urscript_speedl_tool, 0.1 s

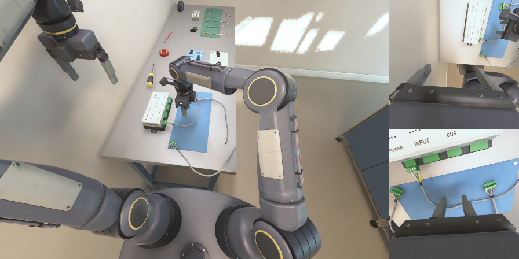R -39 567 474, 3 100 1, 25 -1 97, 36. L -290 300 373, 0 100 0, 99 0 -13, 110. Camera 1473, 0 84 54, 100 0 0

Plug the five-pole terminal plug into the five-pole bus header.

speedl(in_tool([-0.010, -0.200, -0.005, 0.04, 0.01, 0.74]), a=5) # right
rq_move(172) # right
speedl(in_tool([0.000, 0.000, 0.000, 0.00, 0.00, 0.00]), a=5) # left
rq_move(0) # left
